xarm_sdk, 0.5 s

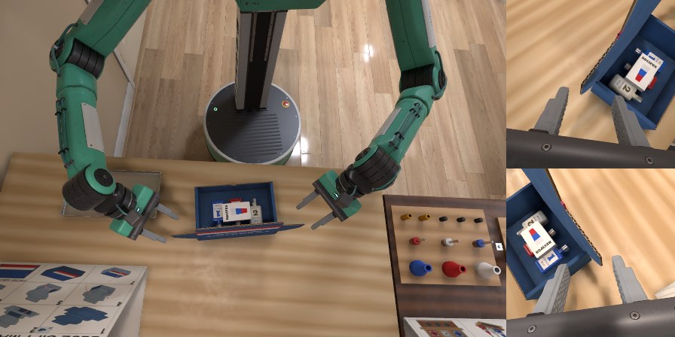R 697 -357 1051, 32 55 -77, 86 -52 -1, 50. L 707 -4 1054, 29 -57 -77, -88 -47 1, 50. Base. Camera 821 -217 1791, -32 11 -94, 13 99 7
right.set_servo_cartesian([696.9, -357.4, 1050.9, -179.1, -39.6, 58.3])
right.set_gripper_position(384)
left.set_servo_cartesian([707.5, -4.3, 1053.5, 179.3, -40.0, -61.8])
left.set_gripper_position(390)
base.move(0.0, 0.0, 0.0)

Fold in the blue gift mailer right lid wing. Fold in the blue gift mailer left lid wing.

right.set_servo_cartesian([696.8, -331.8, 1026.5, -179.5, -39.8, 52.9])
right.set_gripper_position(84)
left.set_servo_cartesian([706.7, -30.0, 1026.6, 179.1, -39.7, -56.4])
left.set_gripper_position(90)
base.move(0.0, 0.1, 0.0)
